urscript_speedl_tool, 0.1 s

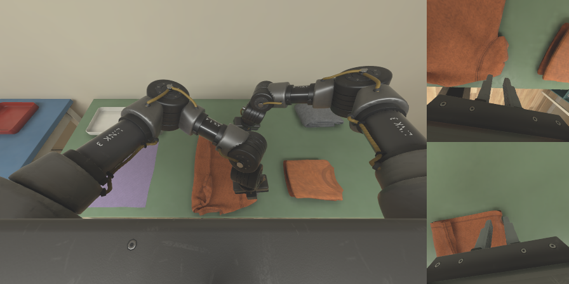R 142 628 472, -6 95 31, 100 5 2, 24. L 151 609 161, 28 96 0, 96 -28 0, 24. Base. Head 0 57. Camera 695, 0 84 54, 100 0 0

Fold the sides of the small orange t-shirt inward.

speedl(in_tool([-0.006, 0.006, 0.026, 0.00, 0.00, 0.00]), a=5) # right
rq_move(162) # right
speedl(in_tool([0.001, 0.013, 0.036, 0.00, 0.00, 0.00]), a=5) # left
rq_move(153) # left
set_base([0.000, 0.000, 0.00])
set_head([0.00, 0.00])
